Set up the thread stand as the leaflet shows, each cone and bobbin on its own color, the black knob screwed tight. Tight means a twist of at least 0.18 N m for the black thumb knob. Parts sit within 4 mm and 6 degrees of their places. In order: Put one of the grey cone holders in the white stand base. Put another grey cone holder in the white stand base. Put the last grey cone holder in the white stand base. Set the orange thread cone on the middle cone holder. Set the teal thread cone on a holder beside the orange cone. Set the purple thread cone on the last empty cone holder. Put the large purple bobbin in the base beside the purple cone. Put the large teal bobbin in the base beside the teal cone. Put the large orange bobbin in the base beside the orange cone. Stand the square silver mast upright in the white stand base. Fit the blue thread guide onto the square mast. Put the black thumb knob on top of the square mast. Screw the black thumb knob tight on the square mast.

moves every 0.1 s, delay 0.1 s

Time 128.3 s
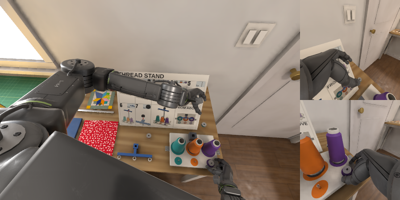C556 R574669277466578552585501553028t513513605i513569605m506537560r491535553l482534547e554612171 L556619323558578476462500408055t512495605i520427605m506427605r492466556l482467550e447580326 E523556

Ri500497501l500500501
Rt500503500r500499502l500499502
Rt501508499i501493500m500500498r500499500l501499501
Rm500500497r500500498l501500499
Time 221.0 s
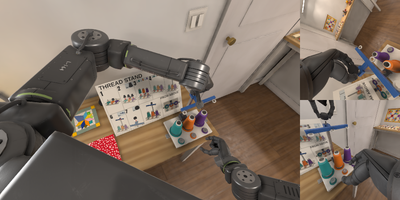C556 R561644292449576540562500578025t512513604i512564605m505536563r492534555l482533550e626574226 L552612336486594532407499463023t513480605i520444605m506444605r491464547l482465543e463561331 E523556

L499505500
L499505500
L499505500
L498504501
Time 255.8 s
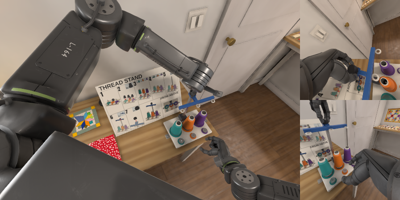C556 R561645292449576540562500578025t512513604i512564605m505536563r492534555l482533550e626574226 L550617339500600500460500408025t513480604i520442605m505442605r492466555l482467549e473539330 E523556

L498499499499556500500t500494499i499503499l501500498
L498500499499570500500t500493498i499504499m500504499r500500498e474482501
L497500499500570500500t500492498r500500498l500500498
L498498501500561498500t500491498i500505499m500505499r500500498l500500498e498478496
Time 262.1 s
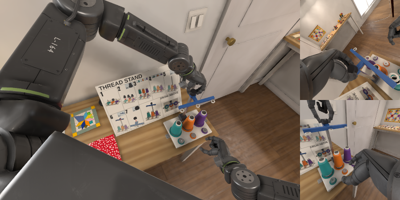C556 R561645292449576540562500578025t512513604i512564605m505536563r492534555l482533550e626574226 L550617339498600501400498494023t514478605i520442606m505442605r492466549l482466544e463536331 E523556

L498499499499568498500e513560501
L498499499498574498500m500504499r500499499
L499498497497564497500t499494499i500503500m500502500
L500498496497543498500t500501500i500499500m500500501r500500501
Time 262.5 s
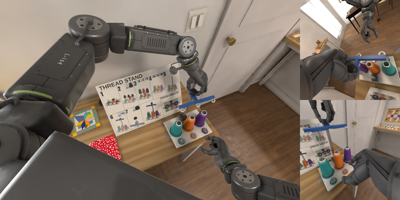C557 R561645291449576540562500578025t512513604i512564605m505536563r492534555l482533550e626574226 L550617340498600502418497558023t513478605i520442606m505441605r492465548l482466543e464552332 E523556

Lm500499500r500501501
Lt500502500i500498500m500498500
Lt500502500i500498500m500497499
Lt500503500i500497500m500497500
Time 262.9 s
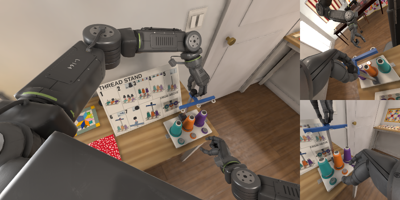C557 R561644291449576540562500578025t512513604i512564605m505536563r492534555l482533550e626574226 L550616339500600500437500578027t514480605i520440606m505440605r492466549l482466543e471557331 E523556

Lt500505500i500496500m500497500r500500501l500500501
L499500500t499504500i500498500m500499500r500500503l500501503
Lt499502500r500501503
Lr500501503l500501505
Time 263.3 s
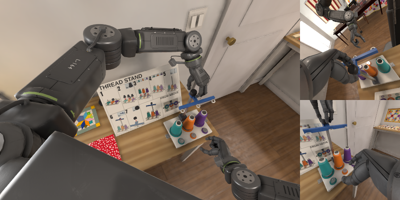C557 R561644291449576540562500578025t512513604i512564605m505536563r492534555l482533550e626574226 L550616339500600500437500578035t513484605i520437606m505437605r492466550l482467545e472557330 E523556

hold
Lr500500502
hold
Lr500500502l500500501
hold
Lr499499502
hold
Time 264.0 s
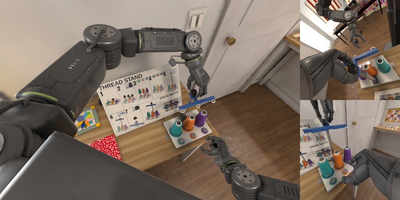C557 R561644291449576540562500578025t512513604i512564605m505536563r492534555l482533550e626574226 L550616339500600500437500578035t513484605i520437606m505437605r492467555l482467550e472557330 E523556

L499499498
L499500497
L499500497501486499500t500503499i500497499m500497500
L499501498501464500500e471487505
L499500499501442500500t500503500
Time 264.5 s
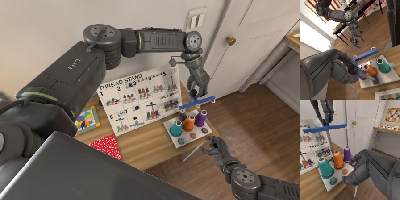C557 R561644291449576540562500578025t512513604i512564605m505536563r492534555l482533550e626574226 L550617339500600500436500577035t513485605i520436606m505437605r491466555l482467550e471557331 E523556

L499499499501429500500i500499500e469451504
L499498498500432498500e487435499
L499497497499444497500
L499497497499456496500
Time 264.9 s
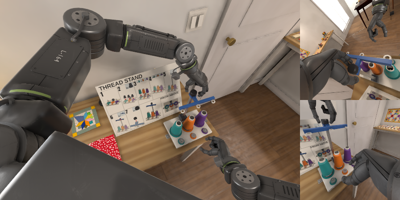C557 R561645291449576540562500578025t512513604i512564605m505536563r492534555l482533550e626574226 L551618339497600502403496524041t513488605i520434605m505434605r491466556l482467550e462546332 E523556

L498498497499463498500e529445485
L497499497499466499500
L497500497498457500500
L498499499499443499500t500498500i500501500m500501500
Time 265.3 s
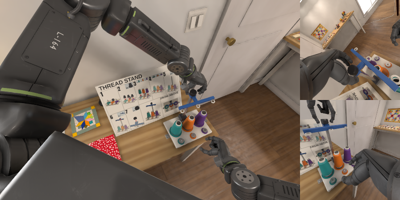C556 R561645292449576540562500578025t512513604i512564605m505536563r492534555l482533550e625574226 L550618339498600500403498476041t513488605i520434605m505434605r491466556l482467550e468529329 E523556

L499498501501430498500e509529505
L501496503503425498500t500493499i500503500m500503500r500500499l501500499
L501496501503440498500t500497500i500503500m500503500r501500500l501500500
L501497500502461498500t500496500i500502500m500502500
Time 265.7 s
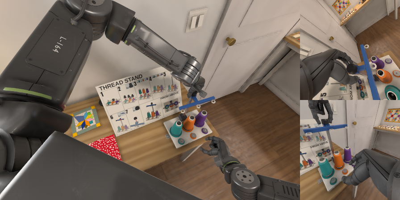C557 R561645291449576540562500578025t512513604i512564605m505536563r492534555l482533550e626574226 L550618338498600498439498421035t513484604i520436605m505436605r491466555l482467550e473536330 E523556

L500498499t500501500
Lt500498500i500501500m500501500
Lt499500500r499500500
Lt500496500i500504500m500504500
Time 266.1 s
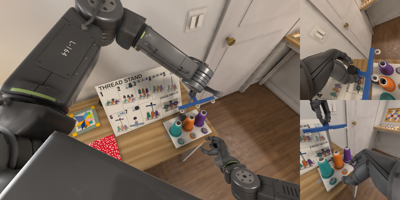C556 R561645292449576540562500578025t512513604i512564605m505536563r492534555l482533550e625574226 L550617339500600500460500408032t513483604i520437605m505438605r492466555l482467550e474538330 E523556

Lt500496500i500504500m500504500
Lt500496500i500504500m500504500
Lt500496500i500504500m500505500
Lt500500499i500499500m501500500
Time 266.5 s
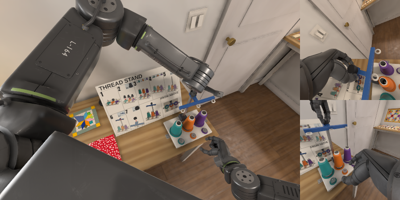C556 R561645292449576540562500578025t512513604i512564605m505536563r492534555l482533550e626574226 L551617339500600500460500408026t513480605i520441605m505441605r491466555l482467550e475538329 E523556

Lt500495499i500501500m500501500
Lt501490497i500503499m500503498r500500498l500500498
Lt501487497i499506499m499505498
Lt501489498m500506498r500500497l501500498
L498499500i499506499l501500498
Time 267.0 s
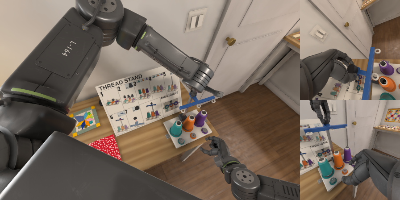C556 R561645292449576540562500578025t512513604i512564605m505536563r492534555l482533550e626574226 L551617339500600500460500408024t513478604i520441605m505442605r491466554l482467548e475538329 E523556

L497499501500502500500r500500498
L497499501500519500500r500500498l500500498e488496502
L498500501500541500500t501489497r500500498l500500498
L498500500500560500500e471488503
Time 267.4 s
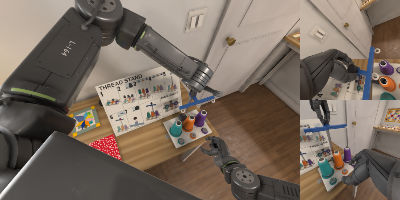C556 R561645292449576540562500578025t512513604i512564605m505536563r492534555l482533550e626574226 L550617339500600500453499412024t513478604i520442605m505442605r492466551l482467546e472537330 E523556

L497500499500570500500t500489497r500500498l500499498e473488502
L497500499500567500500e486484499
L499499500500557498500e493490499
L501498502501548497500r500499498l500499499e489511503
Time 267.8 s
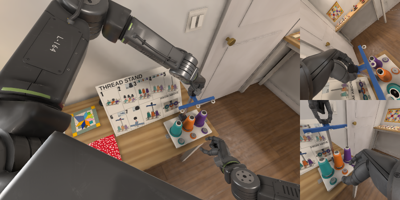C556 R561645292449576540562500578025t512513604i512564605m505536563r492534555l482533550e626574226 L550618339497600499408497461023t514478604i520442605m505443605r492467549l482466544e466532330 E523556

L502499502501542497500
L501499501500546498500
L499499500499554499500
L497499499498564499500
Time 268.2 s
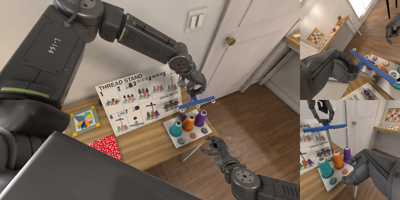C556 R561645292449576540562500578025t512513604i512564605m505536563r492534555l482533550e626574226 L550617340498600501400498506023t514478604i520441605m505443605r492466548l482465543e461544332 E523556

L498499498498572499500e531551496
L499499497497566498500t499494498i500503499m500502499r500499500
L500499496497547498500t500499500i500501500m500501500r500499500
L499499496498526498500t500501500i500499500m500499500r500501500
